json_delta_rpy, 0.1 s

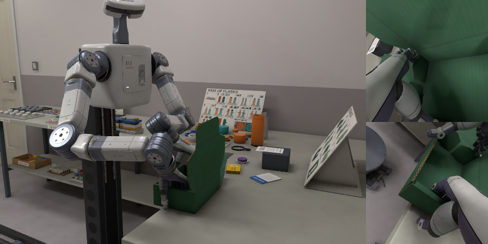R 508 -284 820, 2 -11 -99, -11 99 -11, 29, tips 15 25 124, 21 69 125, 4 69 126, -13 70 122, -27 72 109. L 480 -108 857, 5 3 -100, -78 -62 -6, 96, tips 15 37 105, 21 -130 107, 4 -130 108, -13 -131 104, -31 -125 83. Base. Camera 1060 -1052 1280, -53 82 -20, 84 55 0

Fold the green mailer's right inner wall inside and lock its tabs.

{"right": {"position": {"x": 0.2, "y": 0.5, "z": 1.9}, "rotation": {"roll": 1.1, "pitch": 0.1, "yaw": 0.0}, "grip": 0.31}}
